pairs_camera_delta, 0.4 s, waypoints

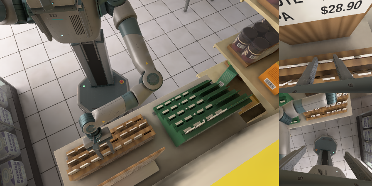R -261 -215 659, -1 43 90, -99 12 -7, 128. L -169 319 935, 19 73 65, -88 43 -22, 51. Base. Camera 1150, 1 -43 -90

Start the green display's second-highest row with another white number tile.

R: position x=+0 y=+0 z=+0 rotation rx=+0.0 ry=+0.0 rz=+0.0 | L: position x=+0 y=+0 z=-1 rotation rx=+0.1 ry=+0.0 rz=+0.0 grip=-18 | base forward=+0 left=+0 turn_left=+0.0
